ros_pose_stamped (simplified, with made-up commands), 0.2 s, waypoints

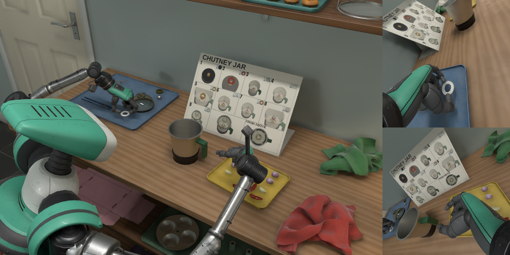R 664 -117 125, -31 86 -41, 94 21 -28, 25, tips 15 19 124, 15 75 125, 7 43 74, -10 40 66, -21 39 60. L 476 379 33, 2 -1 -100, -85 53 -2, 19, tips 17 -22 107, 17 -69 108, 6 -44 68, -10 -41 61, -22 -40 55. Base. Camera 160 -889 878, 36 73 -58, 90 -44 0
right_pose: {position: {x: 0.6636, y: -0.1165, z: 0.1251}, orientation: {x: -0.582, y: -0.604, z: -0.241, w: 0.488}}
right_gripper: {position: 0.0255}
right_thumb: {thumb_x: 0.0153, thumb_y: 0.0186, thumb_z: 0.1242}
right_index: {index_x: 0.0153, index_y: 0.0750, index_z: 0.1252}
right_middle: {middle_x: 0.0066, middle_y: 0.0432, middle_z: 0.0738}
right_ring: {ring_x: -0.0099, ring_y: 0.0404, ring_z: 0.0658}
right_little: {little_x: -0.0213, little_y: 0.0391, little_z: 0.0600}
left_pose: {position: {x: 0.4762, y: 0.3787, z: 0.0331}, orientation: {x: -0.487, y: 0.873, z: -0.011, w: 0.004}}
left_gripper: {position: 0.0194}
left_thumb: {thumb_x: 0.0169, thumb_y: -0.0219, thumb_z: 0.1065}
left_index: {index_x: 0.0175, index_y: -0.0689, index_z: 0.1082}
left_middle: {middle_x: 0.0064, middle_y: -0.0437, middle_z: 0.0684}
left_ring: {ring_x: -0.0096, ring_y: -0.0410, ring_z: 0.0609}
left_little: {little_x: -0.0217, little_y: -0.0402, little_z: 0.0554}
base: {forward: 0.0000, left: 0.0000, turn_left: 0.000}

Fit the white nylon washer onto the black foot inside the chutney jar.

right_pose: {position: {x: 0.6632, y: -0.1164, z: 0.1253}, orientation: {x: -0.582, y: -0.604, z: -0.241, w: 0.488}}
right_gripper: {position: 0.0258}
right_thumb: {thumb_x: 0.0154, thumb_y: 0.0186, thumb_z: 0.1242}
right_middle: {middle_x: 0.0066, middle_y: 0.0431, middle_z: 0.0738}
right_ring: {ring_x: -0.0100, ring_y: 0.0406, ring_z: 0.0658}
right_little: {little_x: -0.0217, little_y: 0.0397, little_z: 0.0593}
left_pose: {position: {x: 0.4546, y: 0.4314, z: 0.0382}, orientation: {x: -0.574, y: 0.819, z: -0.007, w: 0.001}}
left_gripper: {position: 0.0163}
left_thumb: {thumb_x: 0.0166, thumb_y: -0.0234, thumb_z: 0.1056}
left_index: {index_x: 0.0180, index_y: -0.0655, index_z: 0.1070}
left_middle: {middle_x: 0.0064, middle_y: -0.0437, middle_z: 0.0690}
left_ring: {ring_x: -0.0097, ring_y: -0.0411, ring_z: 0.0611}
left_little: {little_x: -0.0214, little_y: -0.0402, little_z: 0.0554}
base: {forward: -0.0001, left: -0.0001, turn_left: 0.000}
